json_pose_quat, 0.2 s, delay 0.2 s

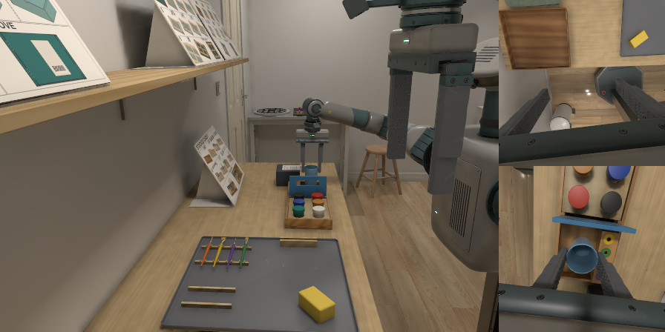R 378 -639 137, 1 -1 -100, 99 -11 1, 55. L 394 395 477, 0 0 -100, 0 -100 0, 128. Base. Camera 594 861 627, 3 -95 -30, -100 -2 -4
{"right": {"position": [0.378, -0.639, 0.137], "rotation": [0.009, 0.745, 0.667, 0.001], "gripper": 0.055}, "left": {"position": [0.394, 0.395, 0.477], "rotation": [0.000, 1.000, 0.000, -0.001], "gripper": 0.128}, "base": [0.000, 0.000, 0.000]}

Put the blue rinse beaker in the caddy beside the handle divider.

{"right": {"position": [0.371, -0.636, 0.119], "rotation": [0.001, 0.745, 0.667, 0.000], "gripper": 0.051}, "left": {"position": [0.395, 0.394, 0.477]}}
